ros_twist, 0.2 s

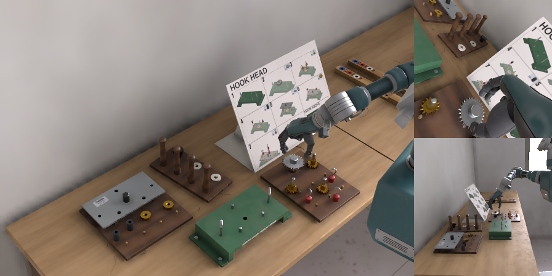R 452 -151 97, 0 0 -100, 97 26 0, 52, tips 15 14 124, 24 80 126, 6 81 125, -10 40 66, -21 39 59. Base. Camera -158 1095 1300, 47 -60 -65, -78 -62 2

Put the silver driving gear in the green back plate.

twist: {linear: {x: 0.010, y: -0.008, z: -0.032}, angular: {x: 0.00, y: 0.00, z: 0.00}}
gripper: {position: 0.052}
thumb: {thumb_x: 0.000, thumb_y: 0.000, thumb_z: 0.000}
index: {index_x: 0.000, index_y: 0.000, index_z: 0.000}
middle: {middle_x: 0.000, middle_y: 0.000, middle_z: 0.000}
ring: {ring_x: 0.000, ring_y: 0.000, ring_z: 0.000}
little: {little_x: 0.000, little_y: 0.000, little_z: 0.000}
cmd_vel: {linear: {x: 0.000, y: 0.000}, angular: {z: 0.00}}
